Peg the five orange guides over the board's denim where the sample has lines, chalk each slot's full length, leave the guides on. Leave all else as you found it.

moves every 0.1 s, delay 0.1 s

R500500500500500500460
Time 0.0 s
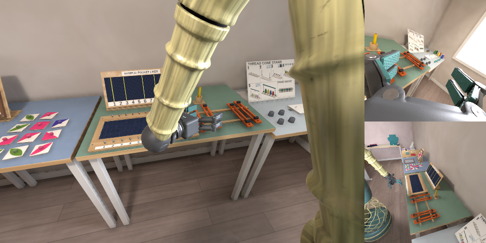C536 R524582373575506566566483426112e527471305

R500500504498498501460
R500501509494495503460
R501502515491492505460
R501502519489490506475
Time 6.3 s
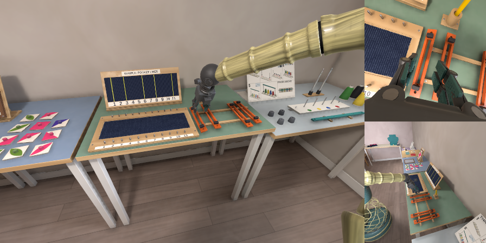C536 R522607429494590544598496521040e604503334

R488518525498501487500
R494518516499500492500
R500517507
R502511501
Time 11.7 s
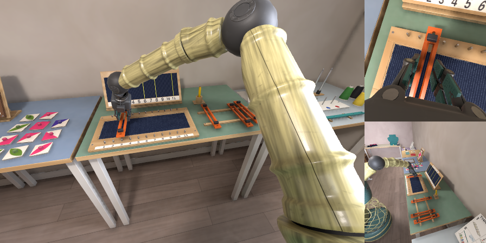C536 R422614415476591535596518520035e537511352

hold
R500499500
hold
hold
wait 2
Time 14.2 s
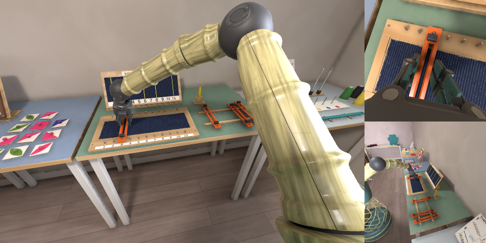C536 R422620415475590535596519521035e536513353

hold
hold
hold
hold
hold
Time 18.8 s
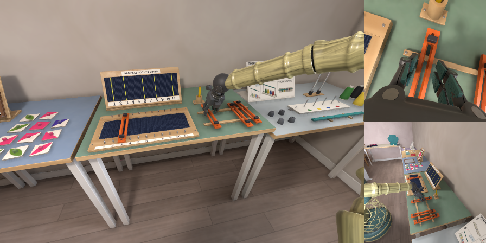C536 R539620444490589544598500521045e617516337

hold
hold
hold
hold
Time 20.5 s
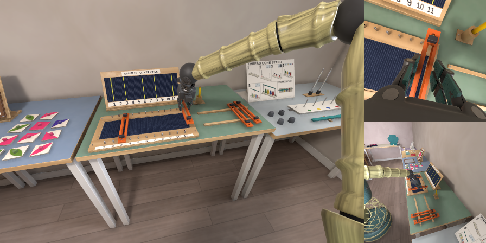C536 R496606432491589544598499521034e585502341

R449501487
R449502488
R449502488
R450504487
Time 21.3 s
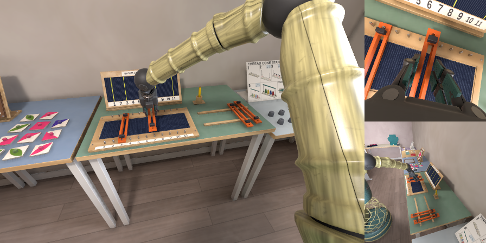C536 R454610421491589544598499521034e551501345

R490512497
R496514499
R500509500
hold
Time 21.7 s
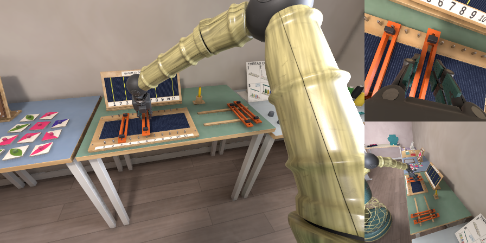C536 R449615420491589544598500521034e548503347

hold
hold
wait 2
R499499499
R499500499
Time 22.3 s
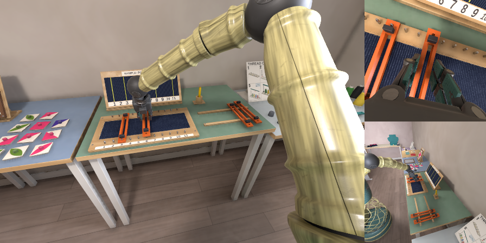C536 R450615420491589544598500521034e548503347

R499502500
R499504500
R500505500
R500506499
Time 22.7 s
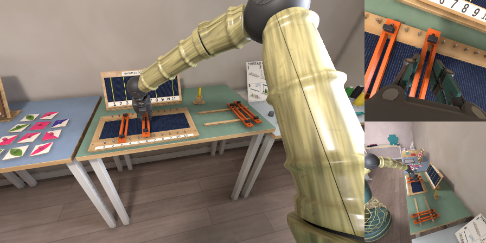C536 R449616420491589544598500521034e547503347

R500506499
R500505500
R500505500
R500505499
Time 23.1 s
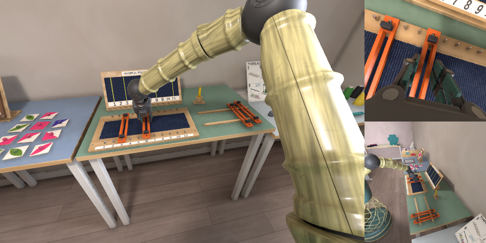C536 R449619420491589544598500521034e546504348

hold
hold
hold
R500500500500500500511
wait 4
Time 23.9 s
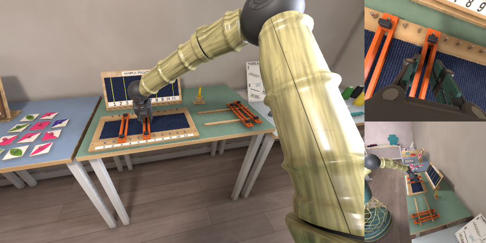C536 R449620420491589544598500521034e546505348

hold
hold
hold
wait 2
R499486500
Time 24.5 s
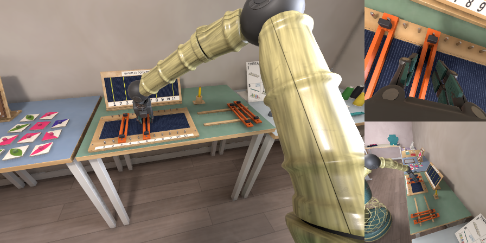C536 R449620420491589544598500521046e546505348

R501472500
R513464500
R526466502
R539478504500500500500
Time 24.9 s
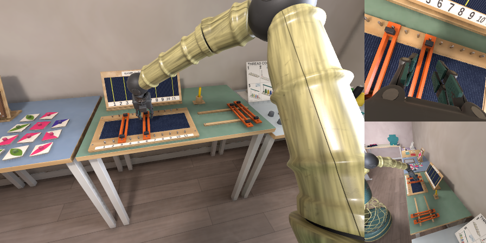C536 R453608420491589545598500521046e555499344

R548492505
R552499505e542496491
R553499506e542497490
R552498505
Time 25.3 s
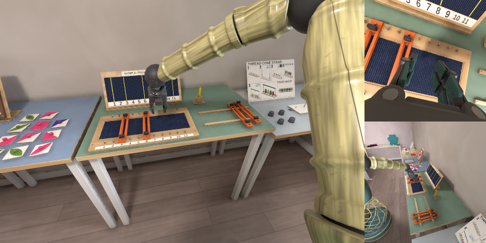C536 R474604423490589545598500521046e573497340

R553499505
R553499505
R552499505
R551499505
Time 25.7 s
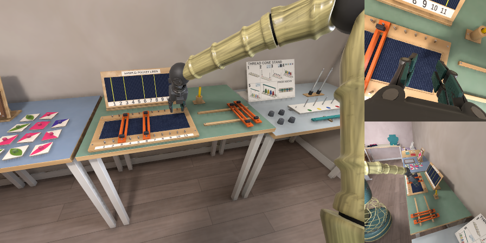C536 R497604425490589545598500521046e593499336

R552499505
R552499505
R552499505
R552499505
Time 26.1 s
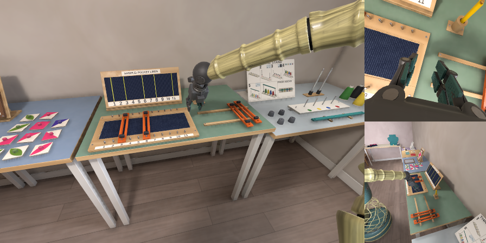C536 R521603428490589545598500521046e612503330

R552499505
R552499505
R552499506
R552499506
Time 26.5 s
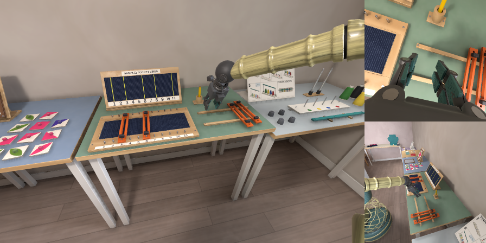C536 R544603430491589545598500521046e629510322

R552499505
R552500505
R551500505
R547500505
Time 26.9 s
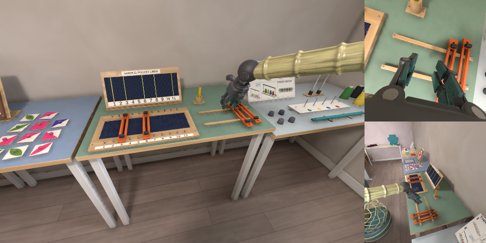C536 R567603433490589544598500521046e644518314

R542499504
R532499503
R521499502
R510499501
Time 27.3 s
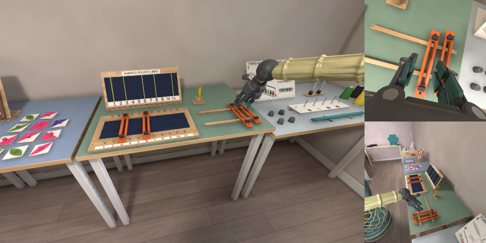C536 R584603435490589544598500521046e651524309

hold
hold
hold
hold
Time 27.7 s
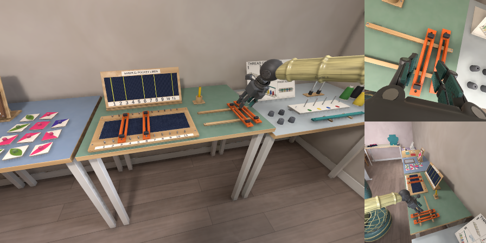C536 R586602435491589544598500521046e652524308

hold
hold
hold
R499499500
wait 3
R497507510
R494515520
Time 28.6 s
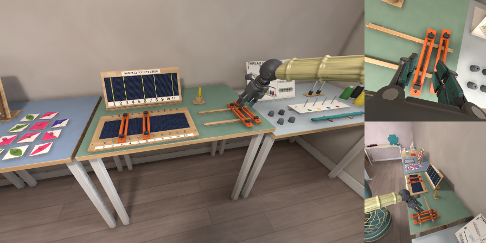C536 R586603436491589545598500521046e651524309

R493521525
R494522524
R496522516
R498522508
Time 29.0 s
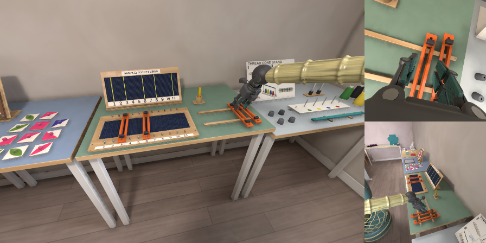C536 R583612446491589544598500521046e645525318

R499519502
R500515500
R499508499
hold
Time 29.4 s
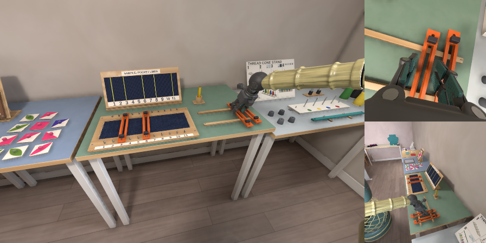C536 R583620447491589544598500521046e643528322

hold
R500499500500500500479
hold
hold
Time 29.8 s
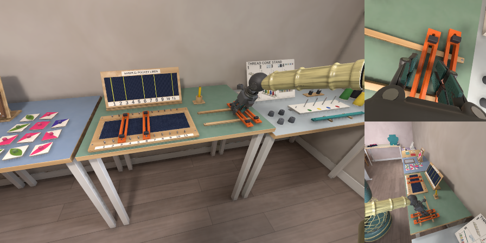C536 R583620447491589544598500521035e643528322

hold
hold
hold
R499486499e499493496
R496472499
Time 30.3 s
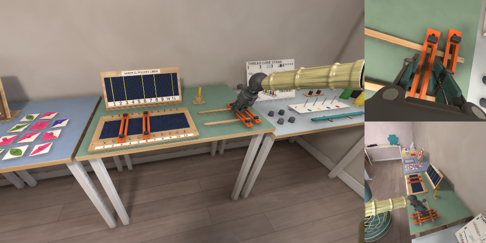C536 R583618447491589545598500521034e643527321

R481467496
R466472493
R455483492
R450492491
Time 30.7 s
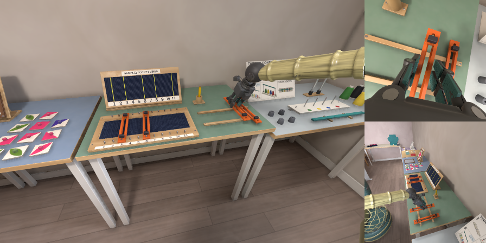C536 R570607445491589545598499521034e637519322

R447497490
R447497490
R447497489
R448498489
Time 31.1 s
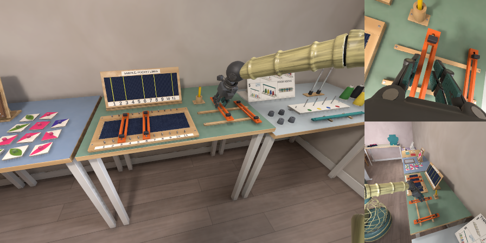C536 R547606440491589545598499521034e624511328

R448499489
R448499490
R448499490
R447500490e461486512
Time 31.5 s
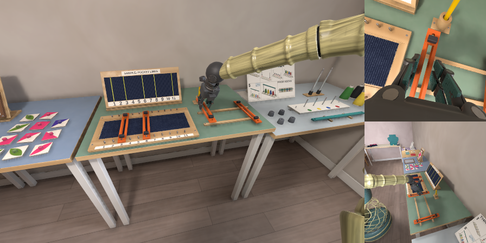C536 R524606435491589545598499521034e609505334

R447500490
R447501489
R449502490
R449502490
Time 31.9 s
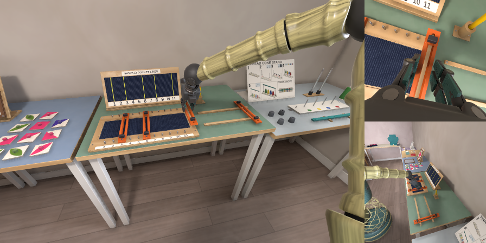C536 R504607431491589545598499521034e595501337

R448503490
R448502490
R452502491
R457503491
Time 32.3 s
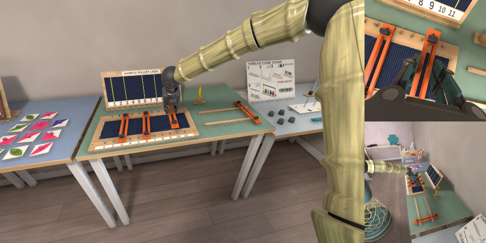C536 R478608426491589544598499521034e572499343

R467506493
R478508496e478501503
R489512498
R496514499
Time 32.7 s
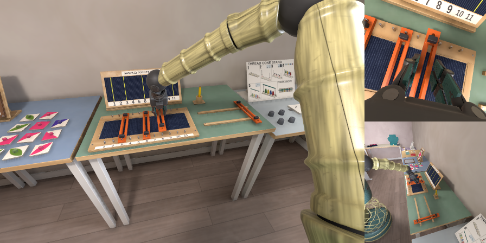C536 R468612424491589545598499521034e562500344

R500509499
hold
hold
R500499500
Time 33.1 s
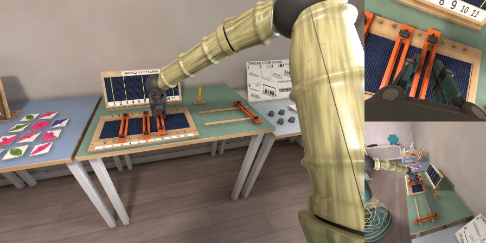C536 R468614424491589545598500521034e561500345

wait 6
R500500500
hold
hold
hold
R500500500
R500501500
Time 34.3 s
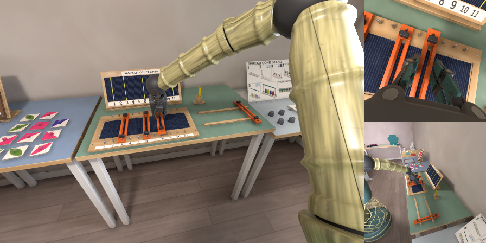C536 R468615424491589545598500521034e561501345

R500503500
R500504500
R500505500
R500505500
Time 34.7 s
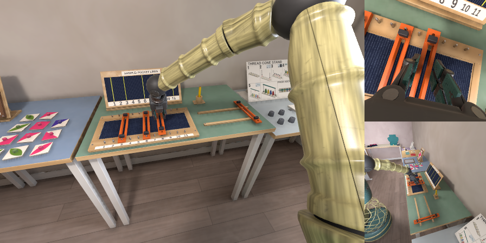C536 R468616424491589545598500521034e561501346

R500505500
R500505500
R500505500
R500505499
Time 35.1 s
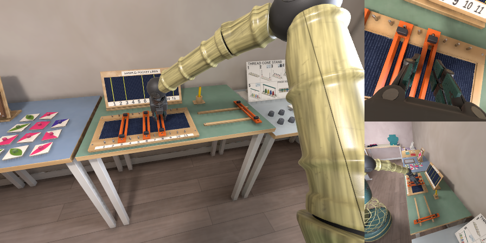C536 R468618425491589545598500521034e560502346

R500504499
hold
hold
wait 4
R500500500500500500511
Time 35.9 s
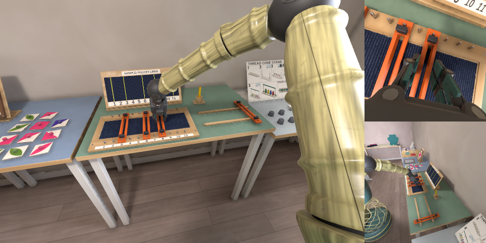C536 R468620424491589545598500521034e560502347

hold
hold
hold
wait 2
R500485500
